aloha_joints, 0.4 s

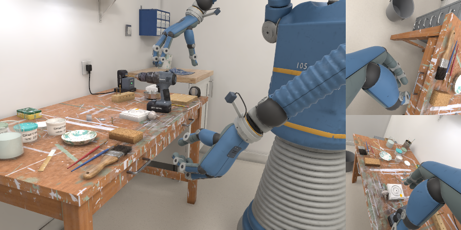R joints 162 -15 -20 130 -82 25 82, 577 -330 374, 0 0 -100, 100 0 0, 154, tips 26 -17 196, 37 167 199, 7 168 200, -22 168 194. L joints 101 37 40 96 13 1 48, 762 115 131, 29 -93 -20, -36 -31 88, 24, tips 27 -50 196, 37 -99 198, 7 -102 198, -22 -104 194. Torso joints 216. Camera 1142 853 480, -41 -87 -27, -91 41 3
[1.759, 0.652, 0.702, 1.677, 0.224, 0.020, 0.831, 0.16, 0.027, -0.050, 0.196, 0.037, -0.099, 0.198, 0.007, -0.102, 0.198, -0.022, -0.104, 0.194, 2.819, -0.261, -0.347, 2.273, -1.438, 0.437, 1.436, 1.00, 0.026, -0.017, 0.196, 0.037, 0.167, 0.199, 0.007, 0.168, 0.200, -0.022, 0.168, 0.194, 0.216]

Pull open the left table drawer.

[1.329, 0.764, 1.136, 1.623, 0.155, 0.099, 0.930, 0.19, 0.026, -0.047, 0.197, 0.037, -0.102, 0.199, 0.007, -0.103, 0.200, -0.022, -0.104, 0.194, 2.818, -0.261, -0.347, 2.272, -1.440, 0.435, 1.438, 1.00, 0.026, -0.017, 0.196, 0.037, 0.167, 0.199, 0.007, 0.168, 0.200, -0.022, 0.168, 0.194, 0.216]
